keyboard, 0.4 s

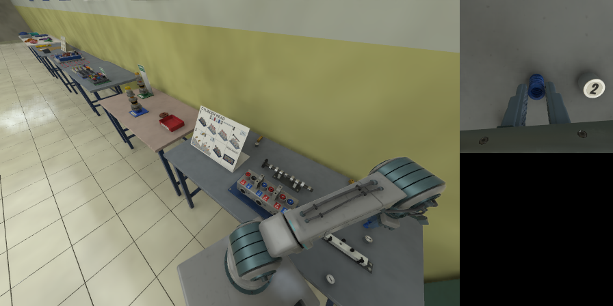R 662 737 281, 0 100 0, -44 0 -90, 21. Base. Head -29 45. Camera 779, 0 70 71, 100 0 0

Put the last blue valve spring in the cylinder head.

> a2 r12 x21
